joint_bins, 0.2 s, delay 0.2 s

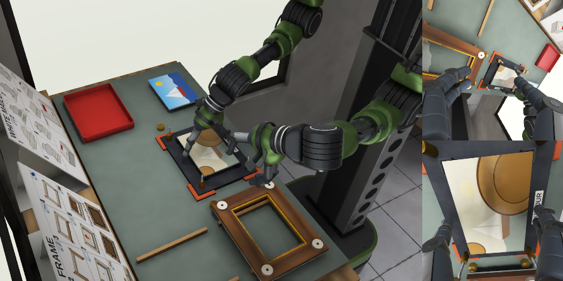R joints -21 6 82 -17 -51 -153, 540 -74 932, -1 0 -100, -100 0 1, 126, tips 0 -75 146, 12 74 147, -12 74 147. L joints 14 15 95 65 -91 111, 599 187 1136, 16 -41 -90, 33 -84 44, 70, tips 0 44 146, 12 -43 146, -12 -43 146. Torso joints 836. Base. Camera 1028 716 1886, -38 -60 -71, -87 49 5

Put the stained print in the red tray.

128 128 127 128 128 128 255 128 128 128 128 128 128 128 128 128 128 128 128 128 128 128 140 128 128 128 128 128 128 128 128 128 128 128 128 128
